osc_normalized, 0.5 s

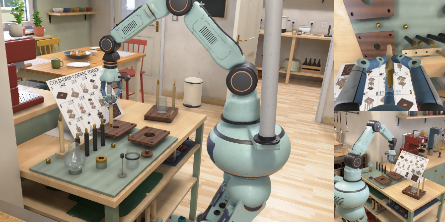R 530 -126 196, 0 0 -100, 84 54 0, 11, tips 0 -12 145, 12 6 146, -12 7 146. Base. Camera 262 1290 657, 1 -94 -33, -100 -3 4

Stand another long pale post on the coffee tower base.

[-0.479, -0.531, -0.003, -0.004, -0.002, -0.298, 0.81, 0.000, 0.000, 0.000, 0.000, 0.000, 0.000, 0.000, 0.000, 0.000, 0.000, 0.000, 0.000]
